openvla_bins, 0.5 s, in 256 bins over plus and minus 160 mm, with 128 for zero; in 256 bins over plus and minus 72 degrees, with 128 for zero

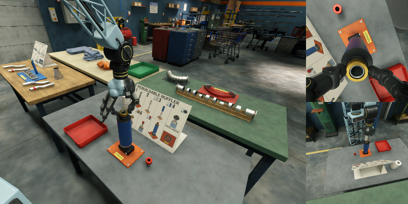R -142 44 679, -5 84 54, -92 17 -35, 35, tips 0 -30 175, 30 103 174, 0 28 177, -30 94 176. Base. Camera 702, 4 -84 -54

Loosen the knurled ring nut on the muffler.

128 128 128 128 124 125 71 128 120 130 128 130 127 128 140 131 128 133 126 128 128 128
